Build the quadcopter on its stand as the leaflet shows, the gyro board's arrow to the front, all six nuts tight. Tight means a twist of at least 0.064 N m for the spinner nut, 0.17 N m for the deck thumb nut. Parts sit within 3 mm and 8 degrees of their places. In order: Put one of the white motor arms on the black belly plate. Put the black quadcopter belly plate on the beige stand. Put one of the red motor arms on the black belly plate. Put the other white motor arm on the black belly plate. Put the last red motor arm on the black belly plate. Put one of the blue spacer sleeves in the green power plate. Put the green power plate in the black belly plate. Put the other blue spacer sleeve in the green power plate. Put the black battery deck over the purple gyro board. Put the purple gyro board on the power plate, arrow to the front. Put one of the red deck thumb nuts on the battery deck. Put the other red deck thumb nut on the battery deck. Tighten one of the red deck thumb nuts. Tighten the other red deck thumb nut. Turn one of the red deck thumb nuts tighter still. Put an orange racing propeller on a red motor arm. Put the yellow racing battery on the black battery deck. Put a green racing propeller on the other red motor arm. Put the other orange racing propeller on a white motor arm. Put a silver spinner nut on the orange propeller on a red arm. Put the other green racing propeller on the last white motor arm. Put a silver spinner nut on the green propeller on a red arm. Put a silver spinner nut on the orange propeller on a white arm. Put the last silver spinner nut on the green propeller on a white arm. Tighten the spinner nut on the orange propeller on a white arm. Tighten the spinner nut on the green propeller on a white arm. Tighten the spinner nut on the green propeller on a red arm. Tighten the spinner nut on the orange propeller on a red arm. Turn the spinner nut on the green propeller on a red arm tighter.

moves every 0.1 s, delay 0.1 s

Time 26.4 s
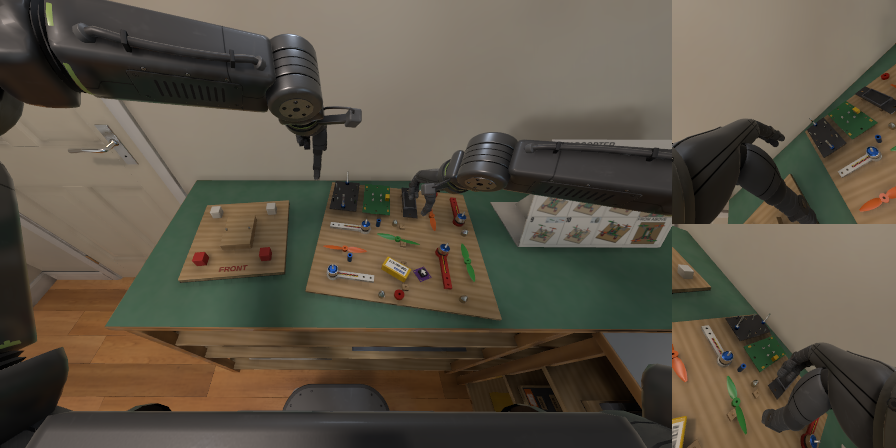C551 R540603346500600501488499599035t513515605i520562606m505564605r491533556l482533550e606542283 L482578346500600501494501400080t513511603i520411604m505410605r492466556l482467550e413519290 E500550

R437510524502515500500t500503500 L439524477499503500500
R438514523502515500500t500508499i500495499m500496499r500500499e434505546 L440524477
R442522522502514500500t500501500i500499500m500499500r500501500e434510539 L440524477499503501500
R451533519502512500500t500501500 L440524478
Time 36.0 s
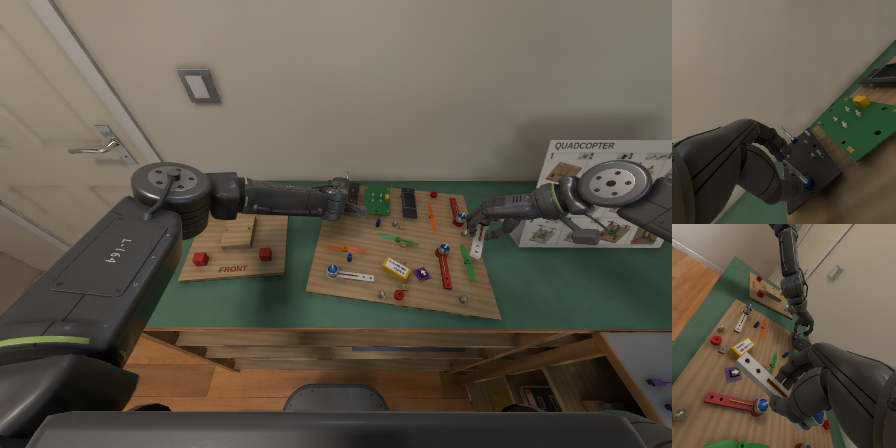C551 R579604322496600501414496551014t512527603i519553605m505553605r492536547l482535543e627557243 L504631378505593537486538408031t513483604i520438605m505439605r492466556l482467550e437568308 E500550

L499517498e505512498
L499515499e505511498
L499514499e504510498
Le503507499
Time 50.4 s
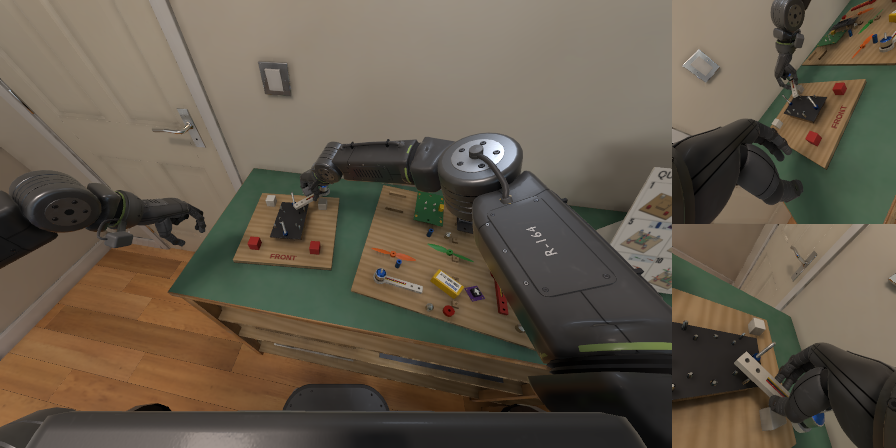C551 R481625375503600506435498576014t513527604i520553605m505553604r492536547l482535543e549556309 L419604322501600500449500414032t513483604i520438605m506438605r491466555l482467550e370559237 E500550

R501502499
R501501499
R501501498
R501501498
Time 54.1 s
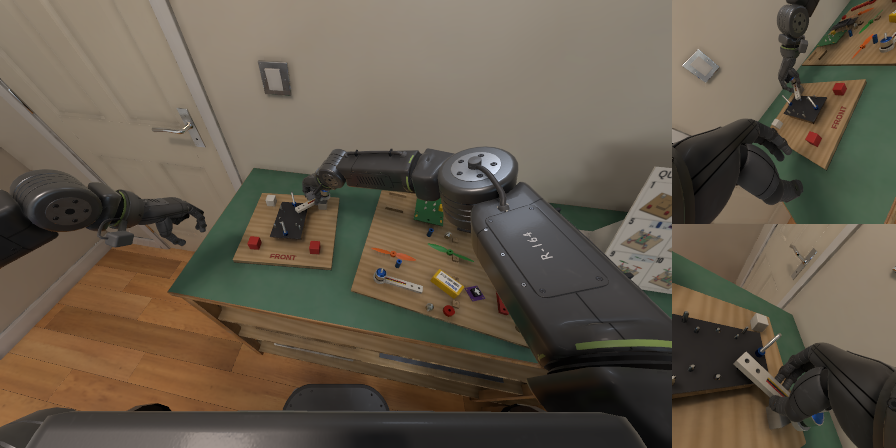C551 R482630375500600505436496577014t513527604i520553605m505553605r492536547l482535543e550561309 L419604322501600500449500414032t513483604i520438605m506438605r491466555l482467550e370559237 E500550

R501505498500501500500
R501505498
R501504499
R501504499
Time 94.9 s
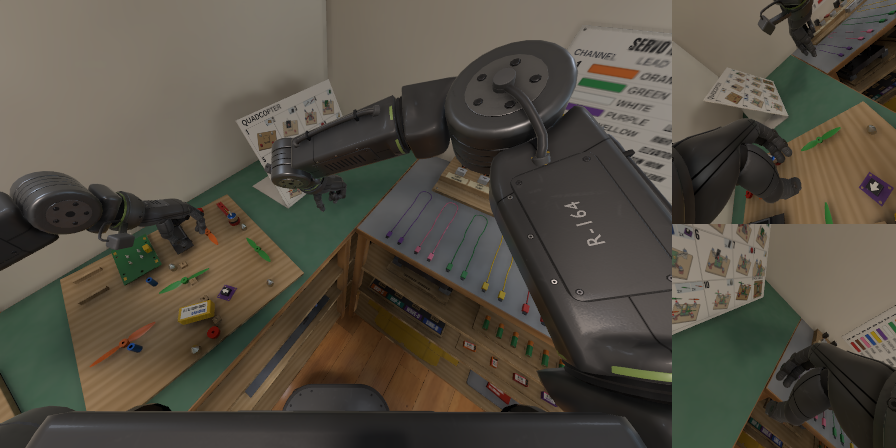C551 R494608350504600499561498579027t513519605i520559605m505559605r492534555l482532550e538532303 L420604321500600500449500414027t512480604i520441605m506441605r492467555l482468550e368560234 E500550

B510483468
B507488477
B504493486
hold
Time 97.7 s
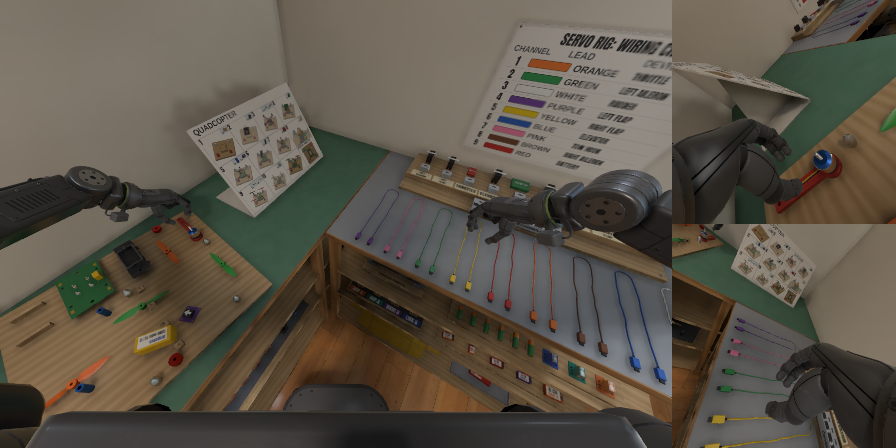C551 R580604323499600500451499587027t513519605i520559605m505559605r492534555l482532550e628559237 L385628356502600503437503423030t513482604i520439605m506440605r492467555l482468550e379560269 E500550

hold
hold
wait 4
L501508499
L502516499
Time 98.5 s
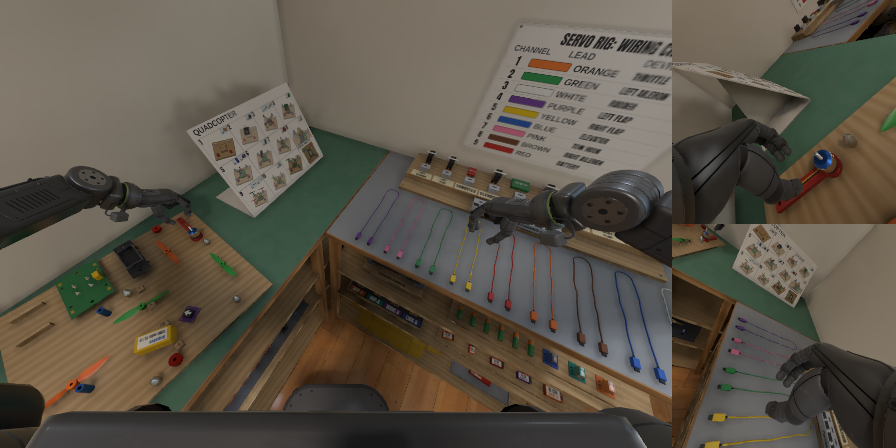C551 R580604323500600500451500587027t513519605i520559605m505559605r492534555l482532550e628559238 L385628356502600503436504423030t513482604i520439605m506440605r492467555l482468550e379560270 E500550

L502523499
L502524499
L501522499
L501519499
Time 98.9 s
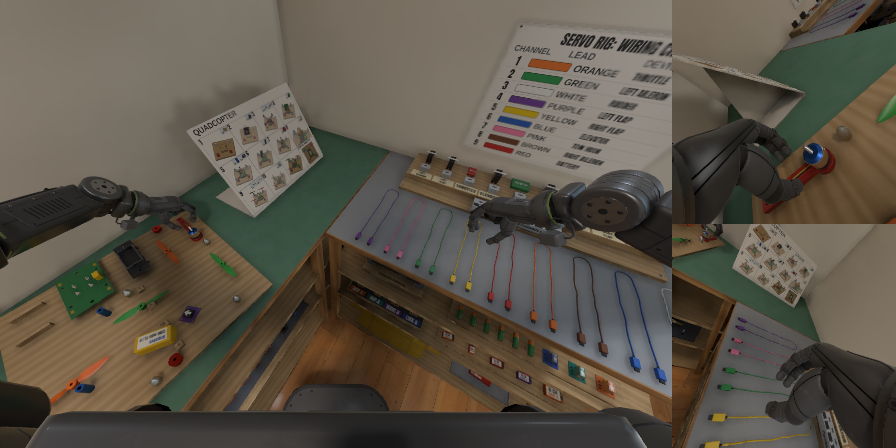C551 R580604323500600500451500587027t513519605i520559605m505559605r492534555l482532550e628559237 L386636356502600503436504423030t513482604i520439605m506440605r492467555l482468550e380564271 E500550

L500517499
L500514499
L500509499
hold
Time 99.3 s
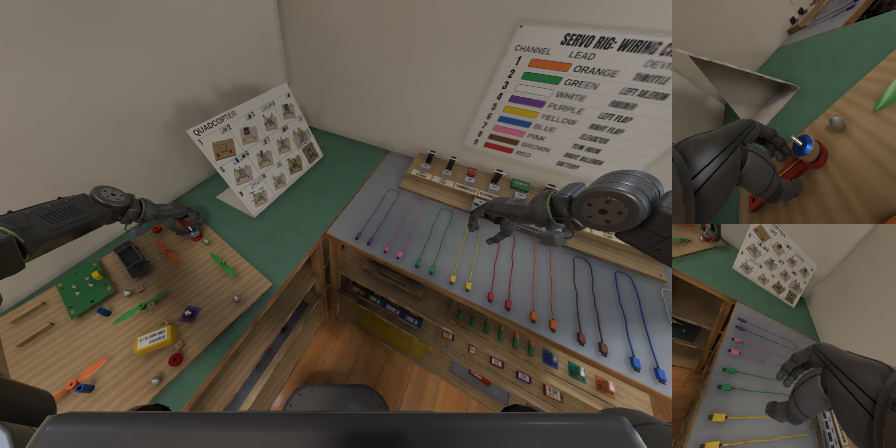C551 R580604323500600500451500587027t513519605i520559605m505559605r492534555l482532550e628559237 L386642356502600503437504423030t513482604i520439605m506440605r492467555l482468550e381567273 E500550

hold
L501501499t499498500i500502500m500502500
Lt500492500i500507500m500508500
Lt500491500i500509500m500508500
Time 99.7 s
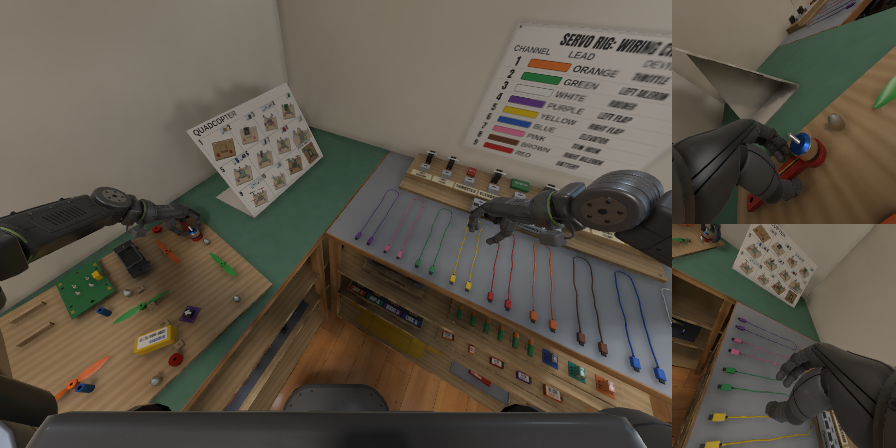C550 R580604323500600500451500587027t513519605i520559605m505559605r492534555l482532550e628559238 L386642356502600503437503423027t513482604i520441605m506442605r492467555l482468550e381568273 E500550

Lt500494499i500501500m500501499
Lt501489497i500503499m500503498r500499498l500499498
Lt501486496i499505498m499505498r500500497l500500498
hold
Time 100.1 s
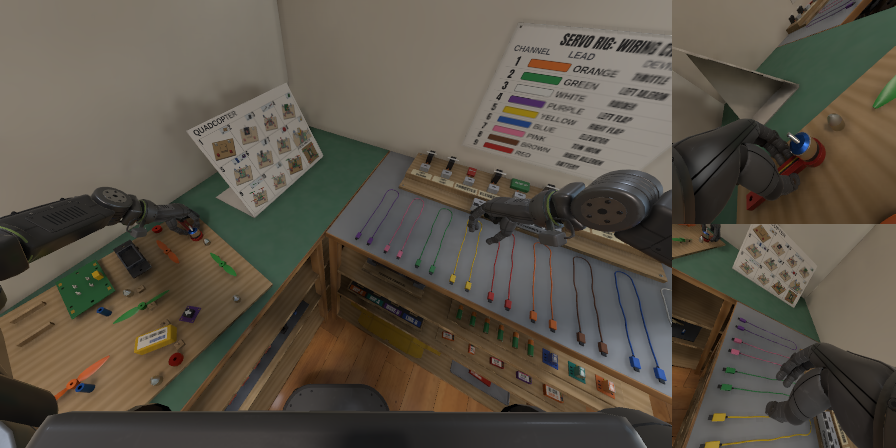C551 R580604323500600500451500587027t513519605i520559605m505559605r492534555l482532550e628559238 L386642356502600503437503423014t513473603i520446604m505447604r492466553l482467548e381568273 E500550

Lr500500498l501500498
Lm500505498r500500498
L500500499r500500498l501499498
Lr500500498l500500498
Lr500500498l500500498
hold
Lt500490497r499499498l500499499
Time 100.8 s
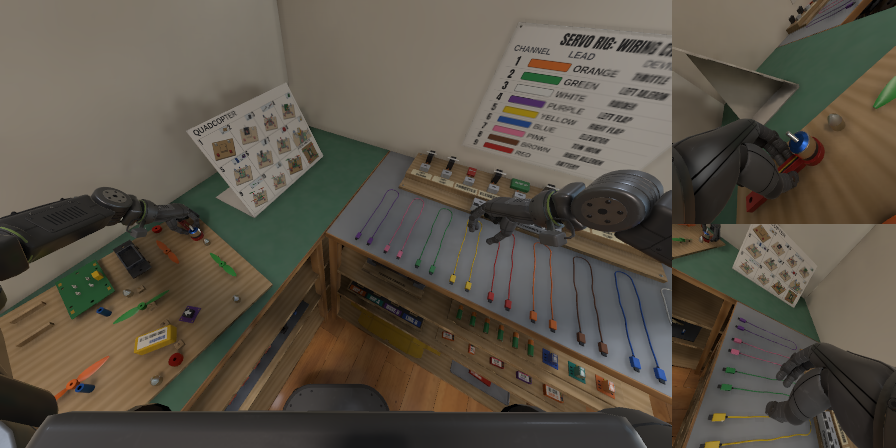C551 R580604323500600500451500587027t513519605i520559605m505559605r492534555l482532550e628559238 L386642356502600503437503423014t513473603i519446604m505447604r492466549l482467544e381568273 E500550

L500499499
L500493499
L500485499r500499499l500499499
L500476499
L500468499
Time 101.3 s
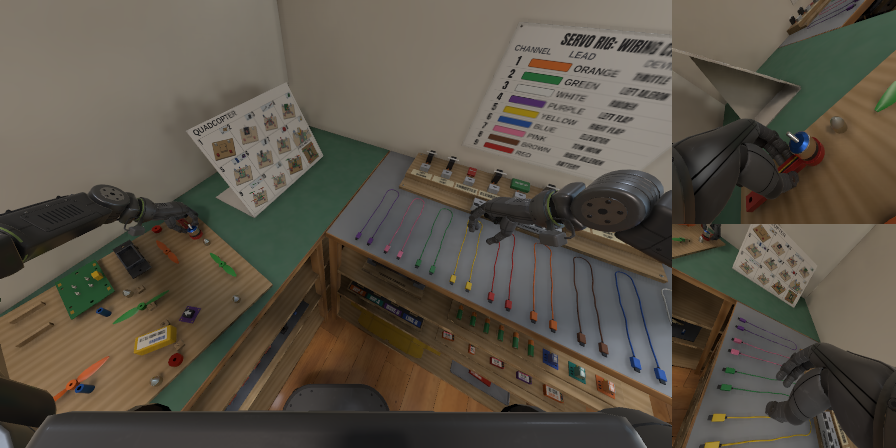C551 R580604322500600500451500587027t513519605i520559605m505559605r492534555l482532550e628559237 L386637356502600503436503423014t513473603i519446604m505447604r492465547l482465543e380566272 E500550

L500456499
L501446499
L503439497
L506440495
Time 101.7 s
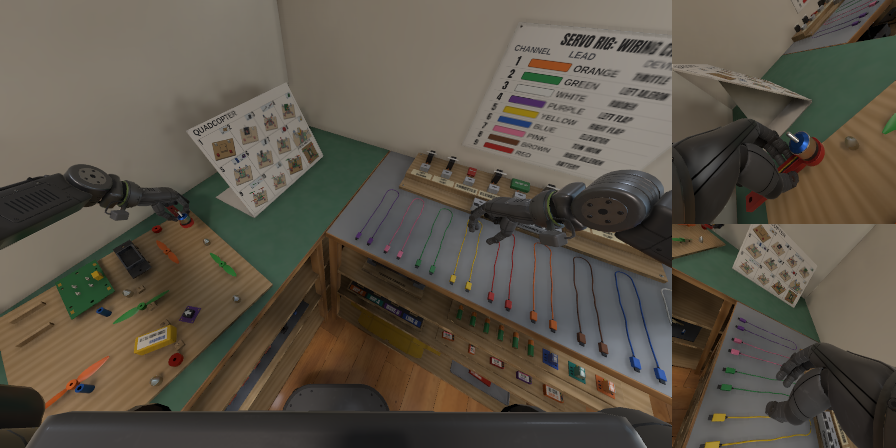C551 R580604323500600500451500587027t513519605i520559605m505559605r492534555l482532550e628559237 L386621356502600503437504423014t513473603i519446604m505447604r492465547l482465543e378559267 E500550

L510452493
L513468491
L510483493
L505493496
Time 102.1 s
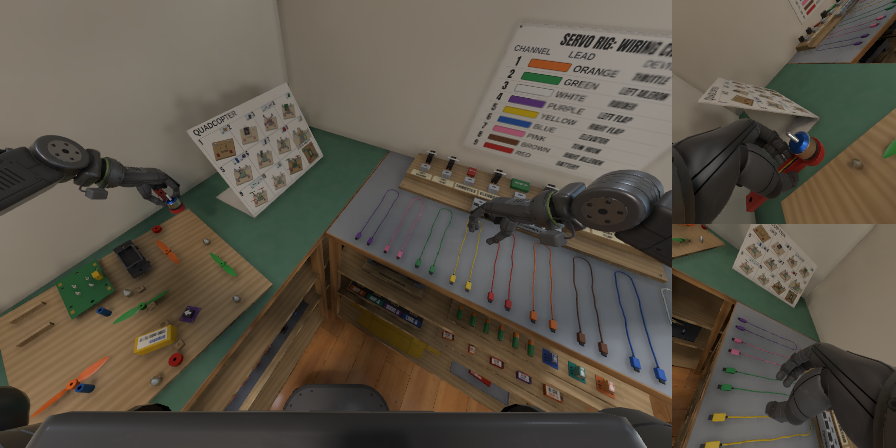C551 R580604323500600500451500587027t513519605i520559605m505559605r492534555l482532550e628559238 L390608354502600503437503423014t513473603i519446604m505447604r492465547l482465543e375555263 E500550

hold
hold
hold
B497503504
B492509511
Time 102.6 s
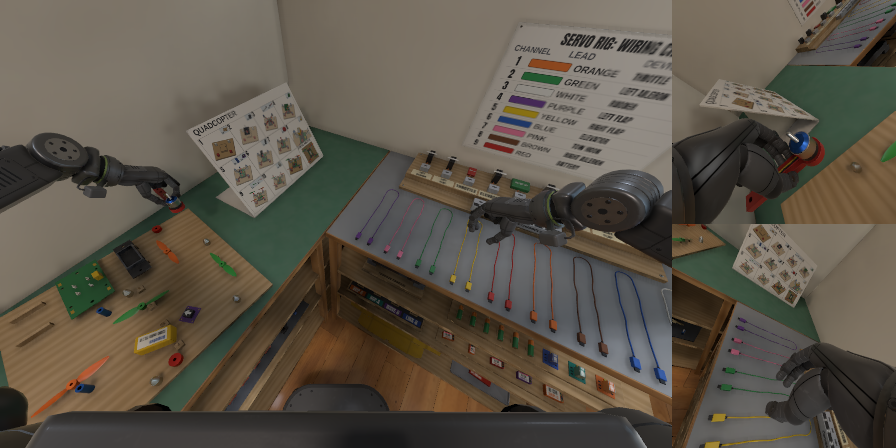C551 R580604323500600500451500587027t513519605i520559605m505559605r492534555l482532550e628559237 L390608354502600503437503423014t513473603i519446604m505447604r492465547l482465543e375555262 E500550

B486517519
B480523526
B474529533
B468534540
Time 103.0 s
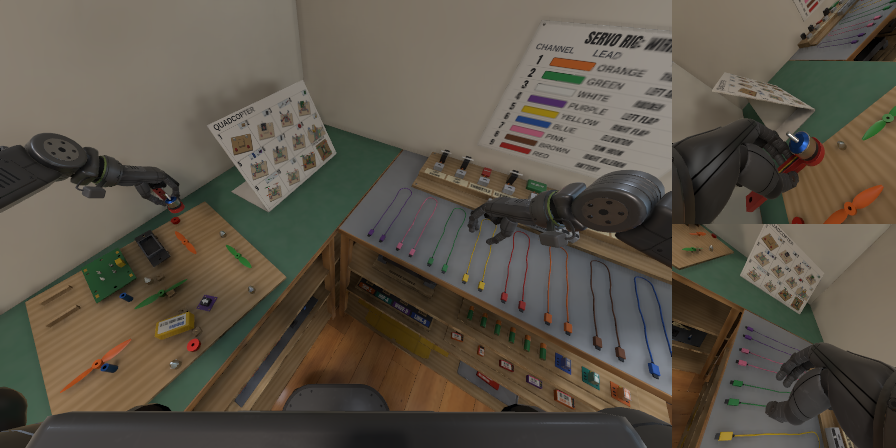C551 R579604322500600500450500587027t513519605i520559605m505559605r492534555l482532550e628559236 L390608353502600503437503423014t513473603i519446604m505447604r492465547l482465543e375555261 E500550

B464538546
B460542551
B457546555
B454548558
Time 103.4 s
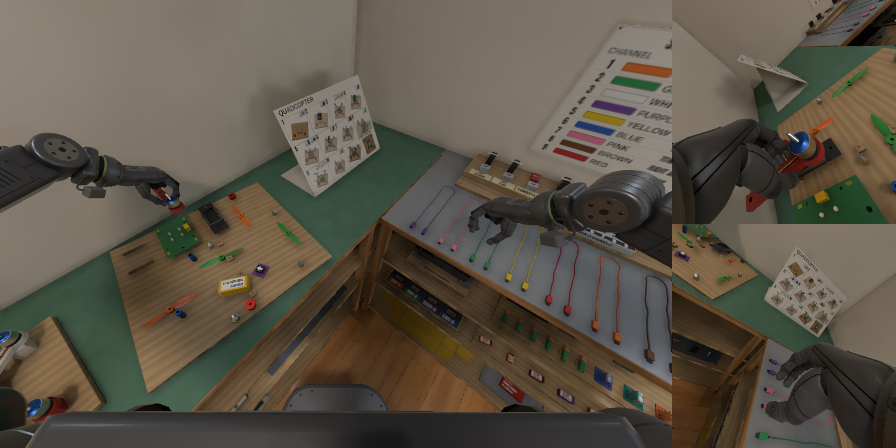C551 R579604322500600500451500587027t513519605i520559605m505559605r492534555l482532550e625559237 L390608353502600503437503423014t513473603i519446604m505447604r492465547l482465543e371555257 E500550

B453549560
B452550561
B452550560
B453549559
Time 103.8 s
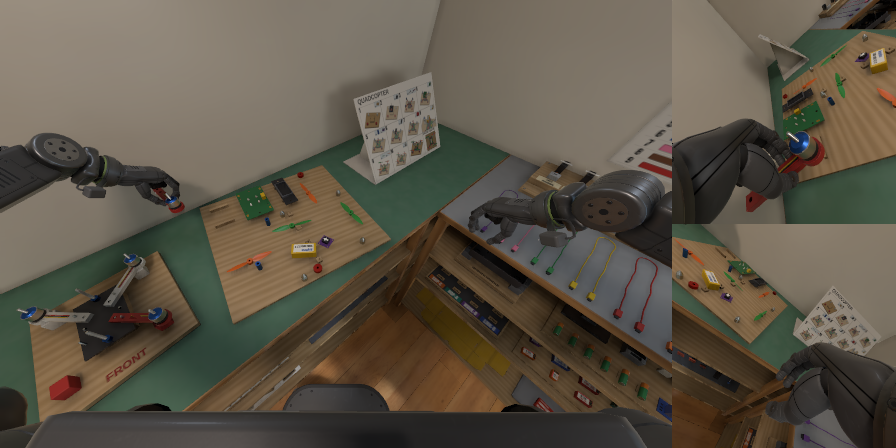C551 R580604322500600500451500587027t513519605i520559605m505559605r492534555l482532550e629559237 L390608353502600503437504423014t513473603i519446604m505447604r492465547l482465543e376555262 E500550

B455548558
B457545555
B461541550
B465537544
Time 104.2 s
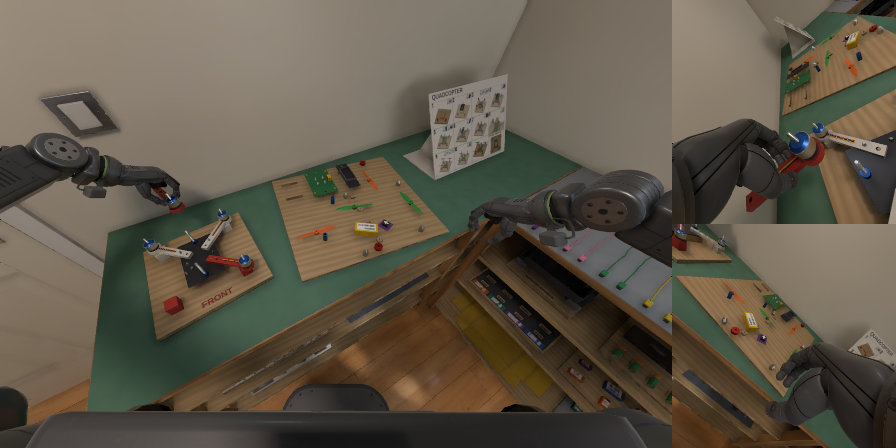C551 R580604323500600500451500587027t513519605i520559605m505559605r492534555l482532550e627559238 L390608354503600503437504423014t513473603i519446604m505447604r492465547l482465543e373555259 E500550

B470533539
B475528532
B481521525
B487515518
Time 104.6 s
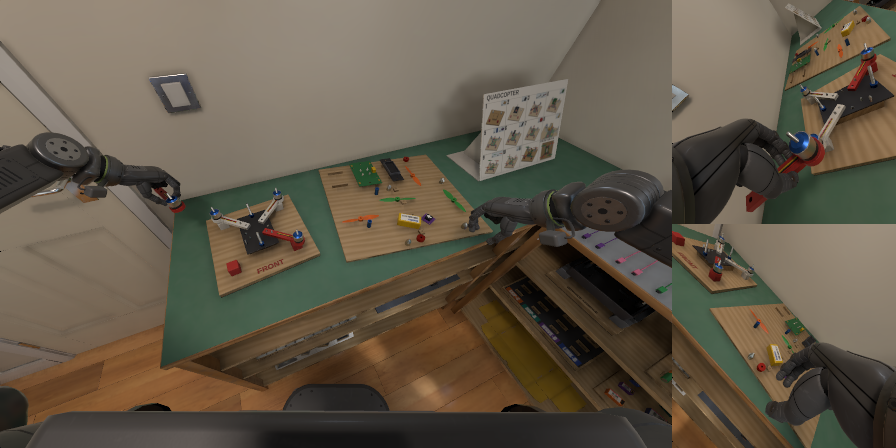C550 R580604323500600500451500587027t513519605i520559605m505559605r492534555l482532550e628559239 L391608354502600503437504423014t513473603i519446604m505447604r492465547l482465543e375555262 E500550

B493508510
hold
hold
hold
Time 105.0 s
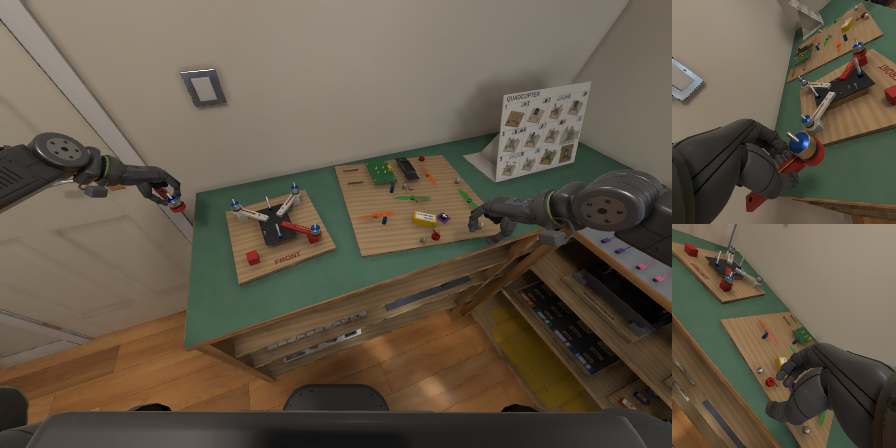C550 R580604323500600500451500587027t513519605i520559605m505559605r492534555l482532550e629559238 L391608354502600503437504423014t513473603i519446604m505447604r492465547l482465543e376555263 E500550

Lt499490497i500504499m500506498r500499499
hold
hold
hold
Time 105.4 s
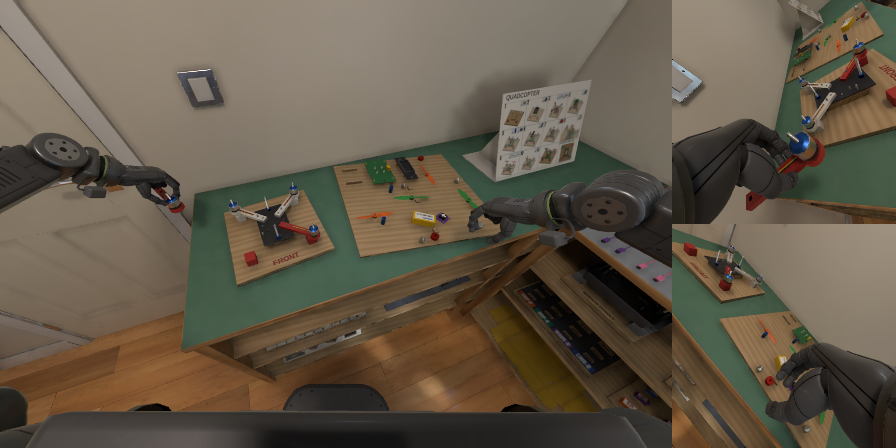C551 R580604323500600500451500587027t513519605i520559605m505559605r492534555l482532550e628559238 L390608354502600503437504423014t512473603i520447604m505447604r492464547l482465543e376555263 E500550

hold
L510499496500506500500
L520499491500514500500
L536499485500524500500
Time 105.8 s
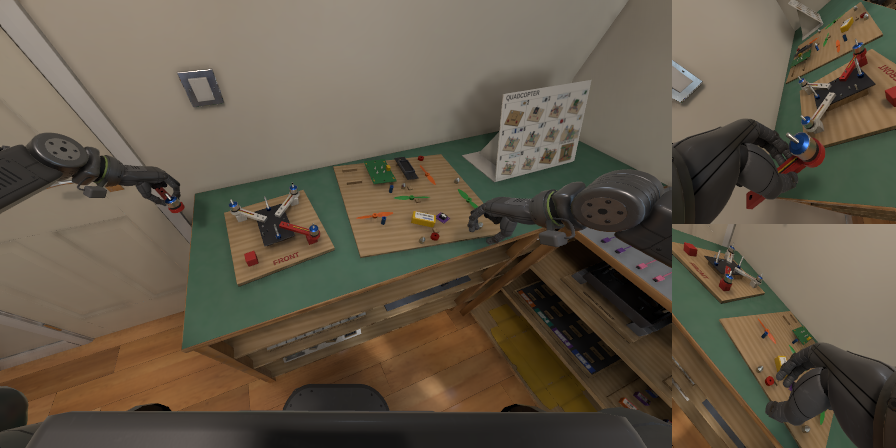C551 R580604323500600500451500587027t513519605i520559605m505559605r492534555l482532550e628559237 L392608353502600503434503425014t512473603i520447604m505447604r492464547l482465543e375555263 E500550

L548499481500532500500
L557499478500538500500t501490497
L561499476500541500500e509497519
L562499476500542499500
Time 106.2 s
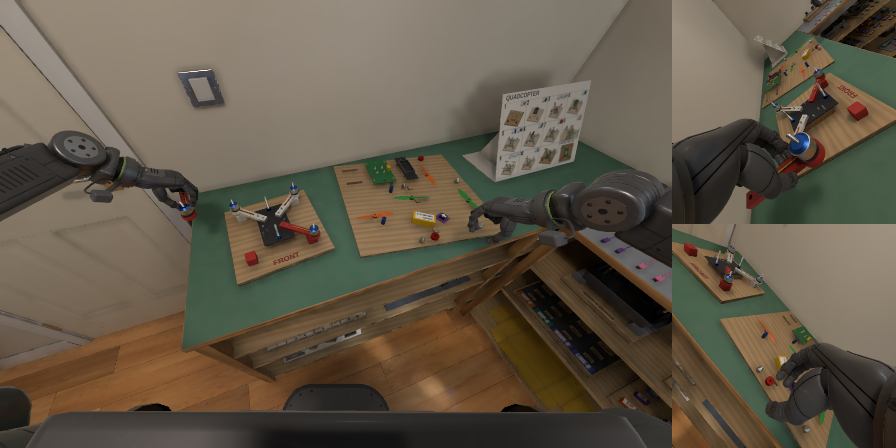C551 R580604323500600500451500587027t513519605i520559605m505559605r492534555l482532550e628559238 L408608347502600502411503455014t512473603i520447604m506447604r492464547l482465543e377556266 E500550

L562499476499542499500
L562503476499542499500
L560510476499541500500
L550526480499534500500
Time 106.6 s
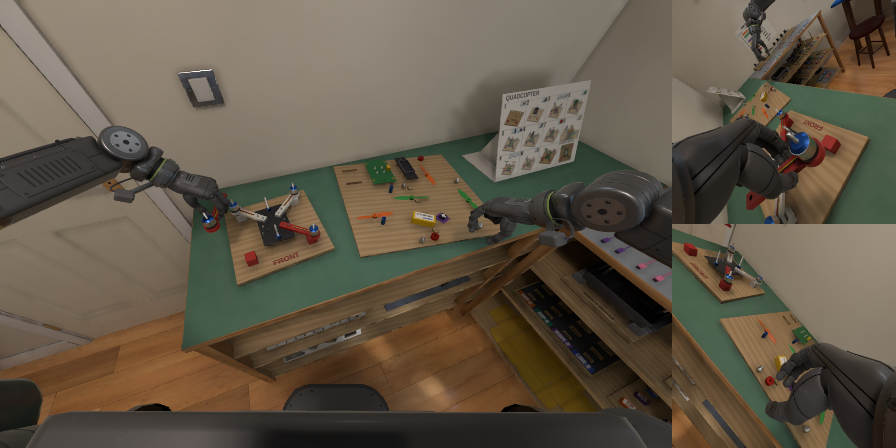C551 R580604323500600500451500587027t513519605i520559605m505559605r492534555l482532550e628559238 L429609339503600500400503504014t512473603i520447604m506447604r492464547l482465543e382556275 E500550

L538539484499526499500e519512527
L522541490500515499500
L510534494500507499500
L502521497
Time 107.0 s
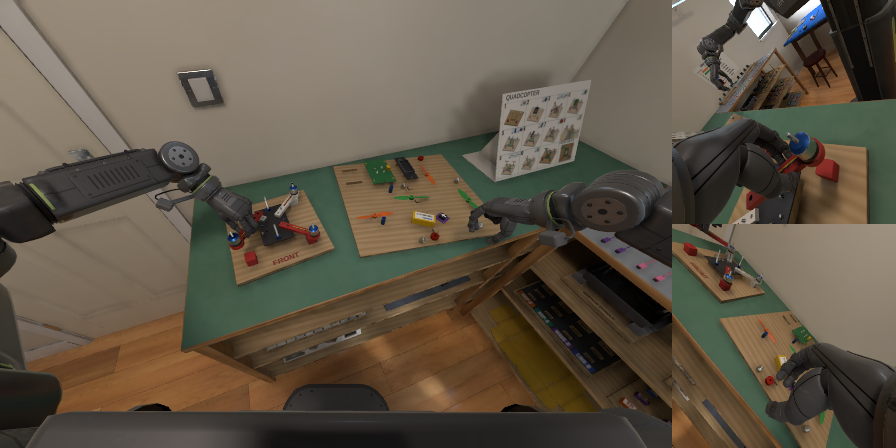C551 R580604322500600500451500587027t513519605i520559605m505559605r492534555l482532550e628559237 L442622334503600499406503533014t512473603i520447604m506447604r492464547l482465543e387560282 E500550

L500512498
L499505499
L500503499
L500503499t502490497m499507497
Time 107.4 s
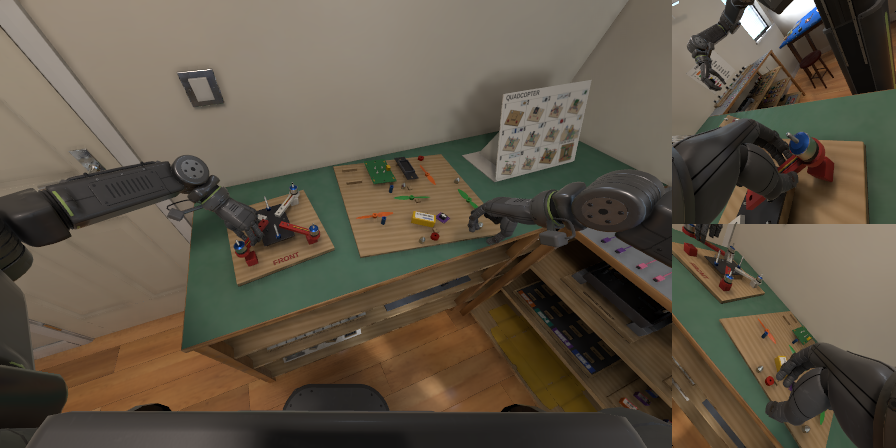C551 R580604323500600500451500587027t513519605i520559605m505559605r492534555l482532550e628559237 L442626334503600499406504533014t512473603i520447604m506447604r492464547l482465543e387561282 E500550

hold
L500502499
L500501499
L500501499
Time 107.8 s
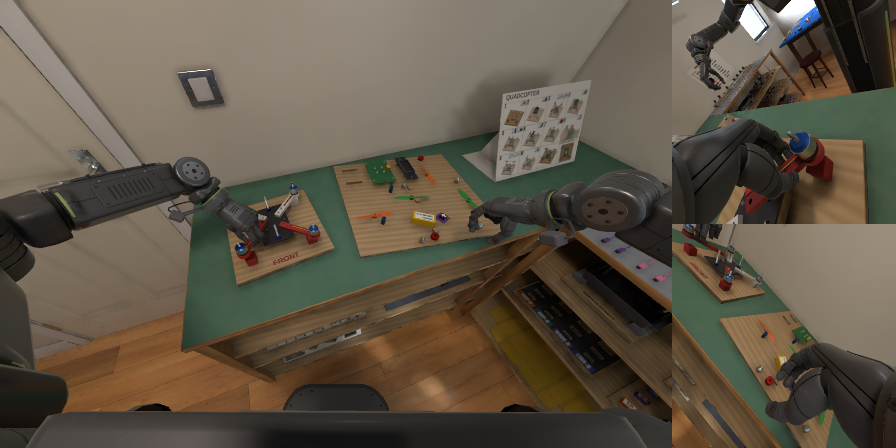C551 R580604323500600500451500587027t513519605i520559605m505559605r492534555l482532550e628559237 L442627334503600499406504533014t514473604i520447605m505448604r492464547l482465543e388562282 E500550

L499501499
hold
hold
hold
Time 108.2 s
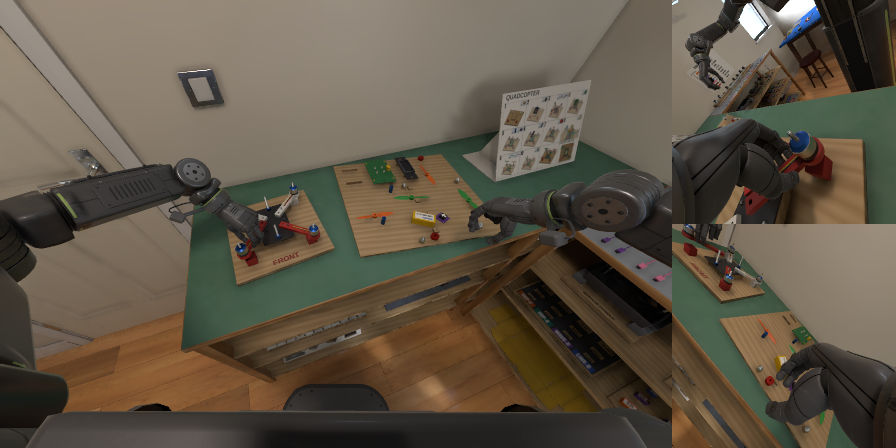C551 R580604323500600500451500587027t513519605i520559605m505559605r492534555l482532550e628559237 L442627334503600499406504533014t514473604i520447605m505448604r492464547l482465543e388562282 E500550

L500499499
hold
Lt499489497
hold
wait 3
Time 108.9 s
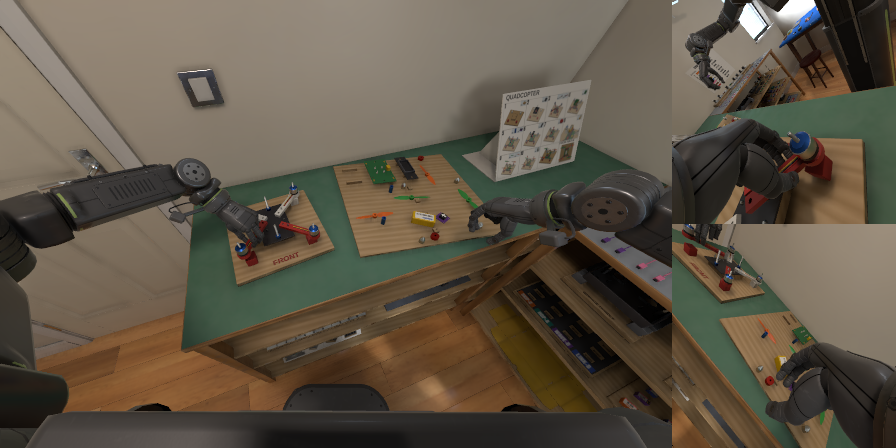C551 R580604323500600500451500587027t513519605i520559605m505559605r492534555l482532550e628559237 L442627334503600499406504533014t513473604i520447605m505447604r492464547l482465543e388562282 E500550

L499500499
hold
hold
L499499499
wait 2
L500499499500501501500
L501500499500503502500
L502501499500505503500
L502502498
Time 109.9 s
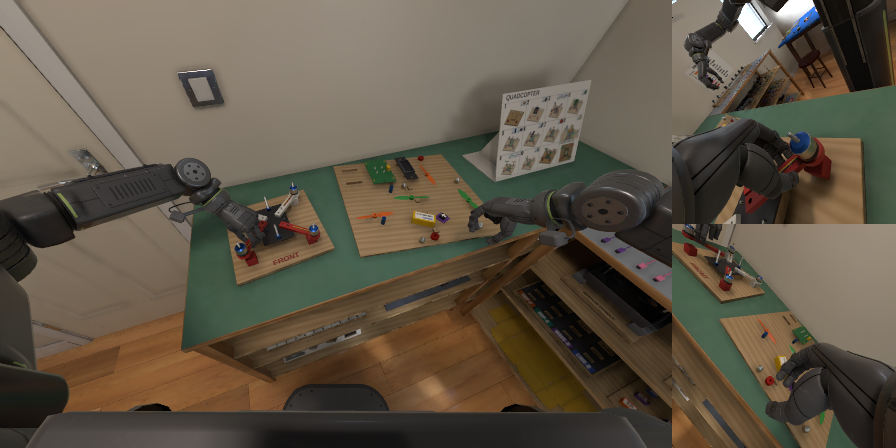C551 R580604323500600500451500587027t513519605i520559605m505559605r492534555l482532550e628559237 L442627334502600499406502535014t513473604i520447605m505447604r492464547l482465543e388562283 E500550

L501503498499501502500
L500504498
L500503499500501500500
L500502499500503500500
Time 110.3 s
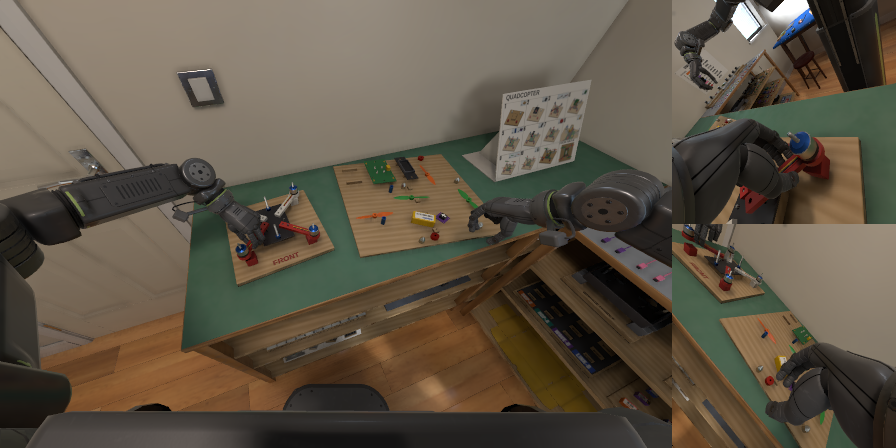C551 R580604322500600500451500587027t513519605i520559605m505559605r492534555l482532550e628559237 L442629334500600498407501537014t513473604i520447605m505447604r492464547l482465543e389562284 E500550

L500501499500505500500
L500500499500505500500
L500500499500505500500
L500500499500501500500
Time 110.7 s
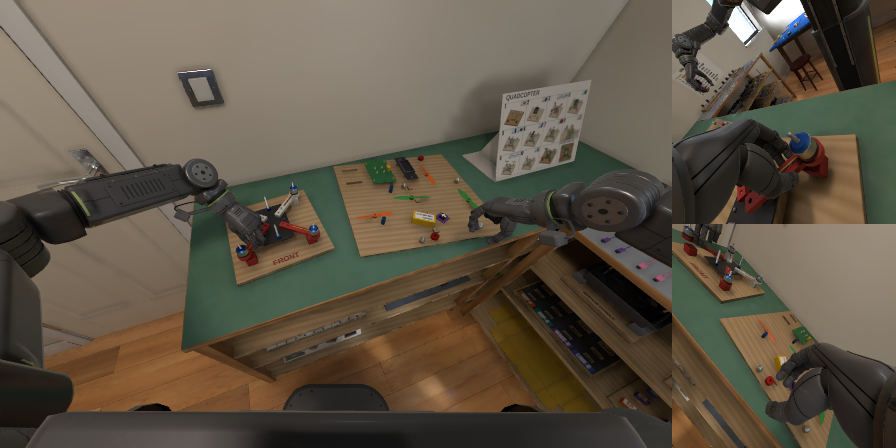C551 R580604322500600500451500587027t513519605i520559605m505559605r492534555l482532550e628559237 L442629334500600498409501542014t513473604i520447605m505447604r492464547l482465543e390563285 E500550

L500500499500496500500
L499500499500493500500
L499500499500493500500
L500502499501497500500
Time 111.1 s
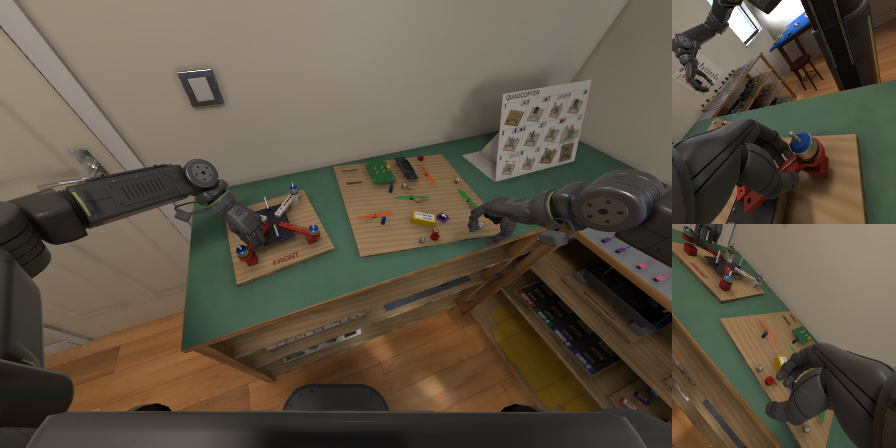C551 R580604322500600500451500587027t513519605i520559605m505559605r492534555l482532550e628559237 L442629334500600497407501537014t513473604i520447605m505447604r492464547l482465543e389563284 E500550

L500503499501502500500
L500504499
L499505499e504500505
L500505499
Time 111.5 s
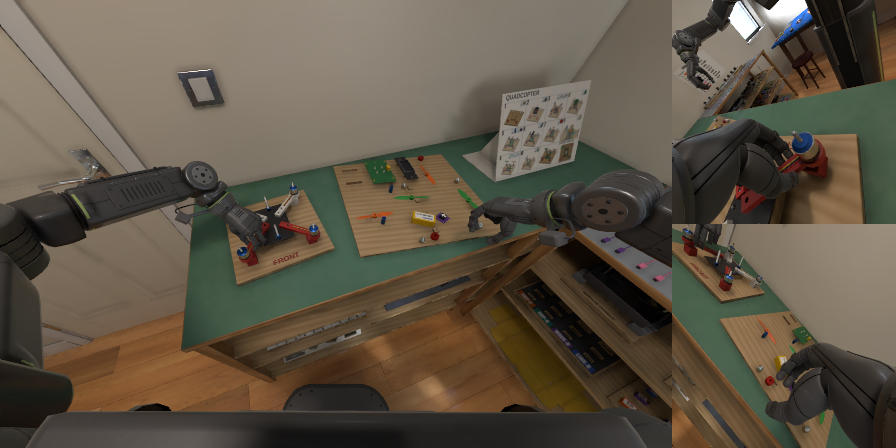C551 R580604323500600500451500587027t513519605i520559605m505559605r492534555l482532550e628559237 L442631334500600498408501539014t513473604i520447605m505448604r492464547l482465543e390563285 E500550

L500505499
L500499499
hold
hold
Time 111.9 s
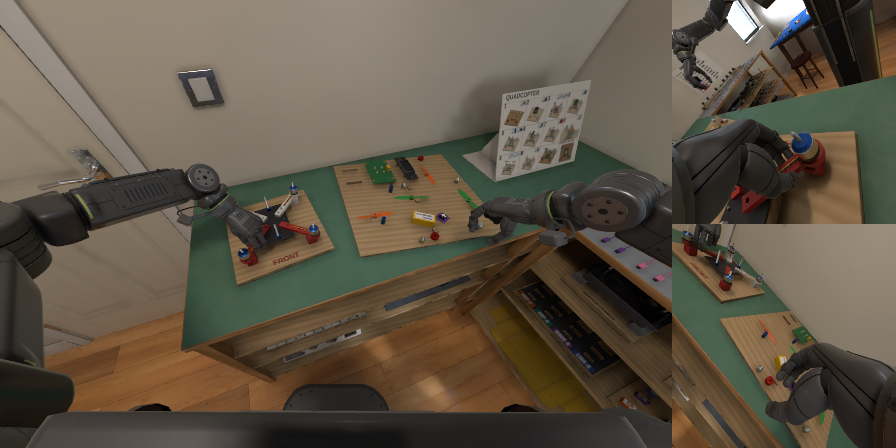C551 R580604323500600500451500587027t513519605i520559605m505559605r492534555l482532550e628559237 L442632334500600498408501539014t513473604i520447605m505447604r492464547l482465543e390563285 E500550

hold
hold
hold
hold
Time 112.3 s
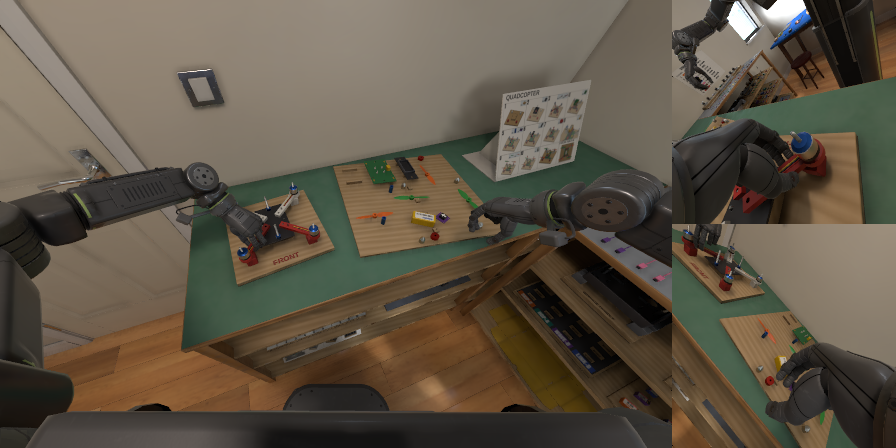C551 R580604323500600500451500587027t513519605i520559605m505559605r492534555l482532550e628559237 L442631334500600498408501539014t513473604i520447605m505447604r492464547l482465543e390563285 E500550

L500500499499499500500
L500501499499497499500
L500502499499499499500
L499503499500504500500
L499503499500504500500
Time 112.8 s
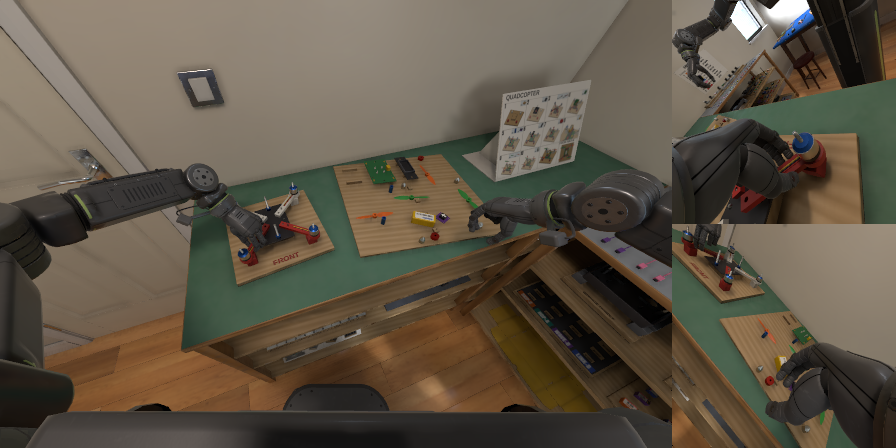C551 R580604323500600500451500587027t513519605i520559605m505559605r492534555l482532550e628559237 L442632334501600497408502539014t513473604i520447605m505447604r492464547l482465543e390564285 E500550

L500502499500499500500
L500502499
L500502499500499500500
L499502499
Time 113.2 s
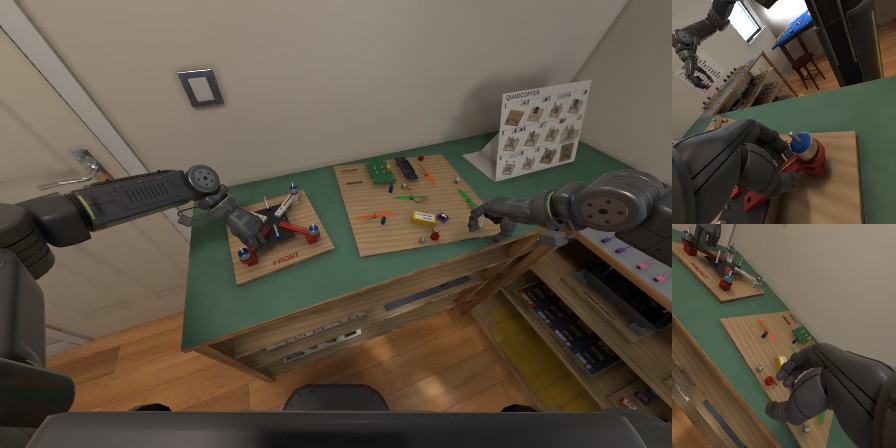C551 R580604323500600500451500587027t513519605i520559605m505559605r492534555l482532550e628559237 L442633334501600497408502538014t512473604i520447604m505447604r492464547l482465543e390564285 E500550

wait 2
Lt500493498i499502500m500504499
Lt500498500i500501500m500501500
Lt500501500i500499500m500499500
Lt500502500i500499500m500499500
Lt500502500i500498500m500498500
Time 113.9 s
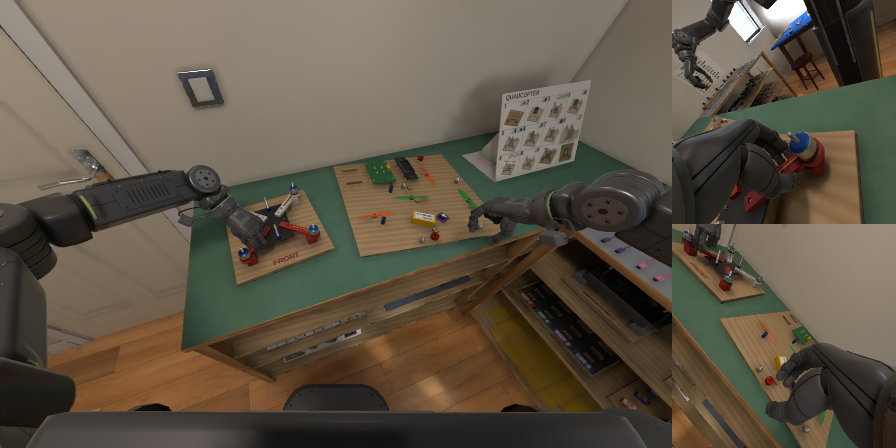C551 R580604323500600500451500587027t513519605i520559605m505559605r492534555l482532550e628559237 L442633334500600497408502539017t512475604i520445605m505446604r492464547l482465543e390564285 E500550

Lt500502500i500497500m500497500
Lt500502500
Lt500503500m500498500r500501501l500501502
Lt500503500i500499500m500498500r500502505l500501503
Lt500503500r500501504
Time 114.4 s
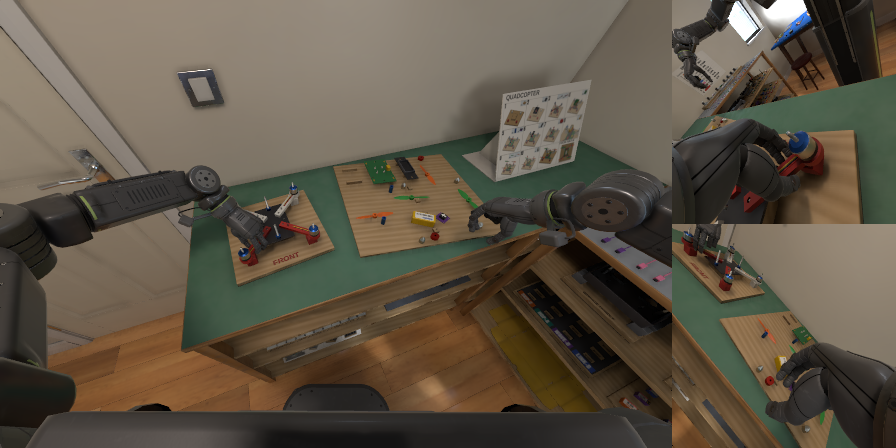C551 R580604323500600500451500587027t513519605i520559605m505559605r492534555l482532550e628559237 L442633334500600497408502539023t512478604i520442605m505443605r492465548l482466545e390564285 E500550

L500497499i500499500r500501506l500501504
L500490499m501499501
L500480499r500500504l501501503
L500468499r500500502
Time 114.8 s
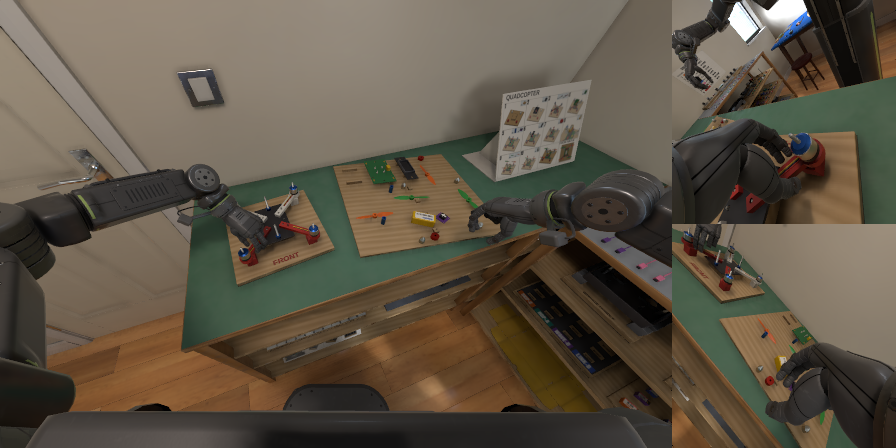C551 R580604322500600500451500587027t513519605i520559605m505559605r492534555l482532550e628559237 L442631334500600497408502539026t512480604i520441605m505441605r492466554l482467549e390563285 E500550

L500458499
Re500499502 L500451499l500500501e496479496
L499451499e497480497
L500460499e499482498
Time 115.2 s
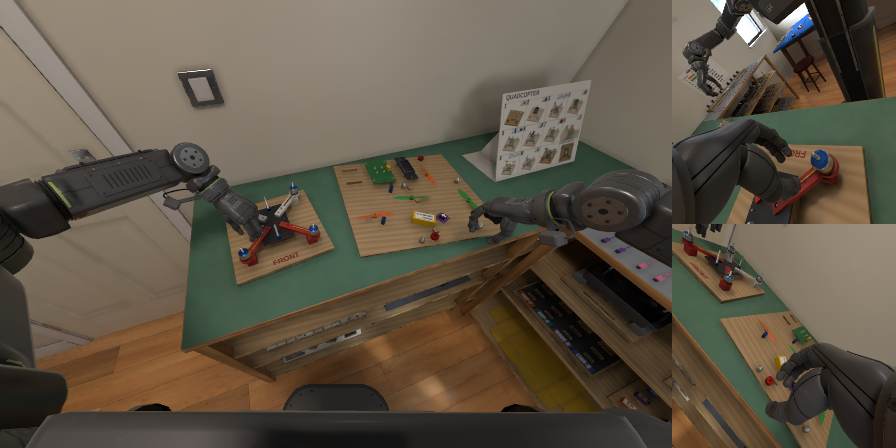C551 R580604323500600500451500587027t513519605i520559605m505559605r492534555l482532550e628559237 L442615334500600497408501539026t512480604i520441605m506441605r492466555l482467550e388557283 E500550

L500472499
L500485499
L499493499500500500500
L499498499
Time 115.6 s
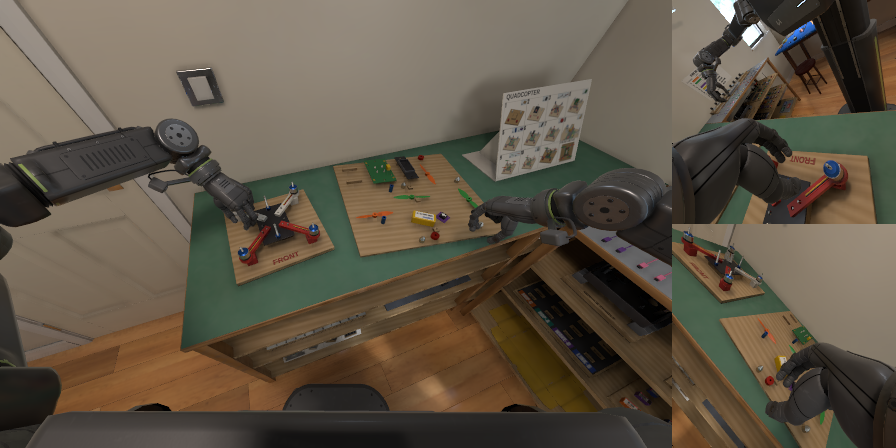C551 R580603323500600500451500587027t513519605i520559605m505559605r492534555l482532550e628559237 L442607334500600497408501539026t512480604i520441605m506441605r492466555l482467550e388553282 E500550

hold
hold
B500499501
B500495506
B500487513
